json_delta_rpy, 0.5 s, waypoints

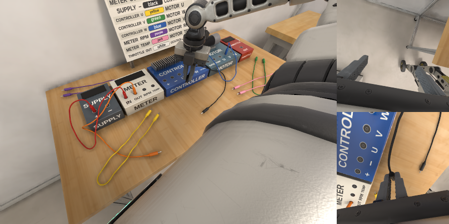R 358 -398 117, -3 6 -100, -90 -43 0, 11. L 294 429 216, 20 -3 -98, -15 -99 0, 110. Base. Head -43 54. Camera 93 -49 480, 43 -39 -81, -68 -74 0

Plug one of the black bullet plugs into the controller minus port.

{"right": {"position": {"x": 23.5, "y": -0.4, "z": 30.5}, "rotation": {"roll": -22.5, "pitch": -10.5, "yaw": 26.8}, "grip": 0.00}, "left": {"position": {"x": 0.0, "y": 0.1, "z": 0.0}}}
